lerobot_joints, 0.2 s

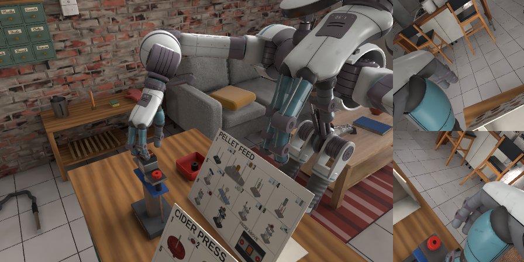R joints 121 26 -87 96 -108 69 -135, 777 81 325, 0 0 -100, 88 47 0, 42, tips 21 27 153, 34 89 155, 9 89 155. L joints 122 67 -53 92 73 -103 28, 678 524 576, 0 0 -100, -98 -19 0, 119, tips 21 14 152, 30 -130 154, 6 -130 154. Torso joints 478. Base. Camera 989 773 793, -40 -76 -51, -87 48 -3
{"right_j1.pos": 121.5, "right_j2.pos": 26.3, "right_j3.pos": -87.1, "right_j4.pos": 95.6, "right_j5.pos": -107.6, "right_j6.pos": 68.5, "right_j7.pos": -134.8, "right_grip.pos": 35, "right_thumb_x.pos": 21.2, "right_thumb_y.pos": 26.9, "right_thumb_z.pos": 153.0, "right_index_x.pos": 34.2, "right_index_y.pos": 89.4, "right_index_z.pos": 154.9, "right_middle_x.pos": 8.6, "right_middle_y.pos": 89.2, "right_middle_z.pos": 154.6, "left_j1.pos": 121.6, "left_j2.pos": 66.7, "left_j3.pos": -52.8, "left_j4.pos": 91.6, "left_j5.pos": 72.9, "left_j6.pos": -103.4, "left_j7.pos": 28.0, "left_grip.pos": 100, "left_thumb_x.pos": 21.5, "left_thumb_y.pos": 13.7, "left_thumb_z.pos": 151.9, "left_index_x.pos": 29.9, "left_index_y.pos": -129.6, "left_index_z.pos": 153.6, "left_middle_x.pos": 5.8, "left_middle_y.pos": -130.1, "left_middle_z.pos": 154.5, "t1.pos": 477.5, "forward.pos": 0.0, "left.pos": 0.0, "turn_left.pos": 0.0}

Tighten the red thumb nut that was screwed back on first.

{"right_j1.pos": 119.9, "right_j2.pos": 26.0, "right_j3.pos": -85.7, "right_j4.pos": 94.0, "right_j5.pos": -103.6, "right_j6.pos": 64.9, "right_j7.pos": -145.2, "right_grip.pos": 35, "right_thumb_x.pos": 20.8, "right_thumb_y.pos": 26.0, "right_thumb_z.pos": 153.2, "right_index_x.pos": 34.2, "right_index_y.pos": 89.3, "right_index_z.pos": 154.9, "right_middle_x.pos": 8.5, "right_middle_y.pos": 88.7, "right_middle_z.pos": 154.6, "left_j1.pos": 121.6, "left_j2.pos": 66.8, "left_j3.pos": -52.8, "left_j4.pos": 91.6, "left_j5.pos": 73.0, "left_j6.pos": -103.4, "left_j7.pos": 28.0, "left_grip.pos": 100, "left_thumb_x.pos": 21.5, "left_thumb_y.pos": 13.7, "left_thumb_z.pos": 151.9, "left_index_x.pos": 29.9, "left_index_y.pos": -129.6, "left_index_z.pos": 153.6, "left_middle_x.pos": 5.8, "left_middle_y.pos": -130.1, "left_middle_z.pos": 154.5, "t1.pos": 477.5, "forward.pos": 0.0, "left.pos": -0.1, "turn_left.pos": 0.0}
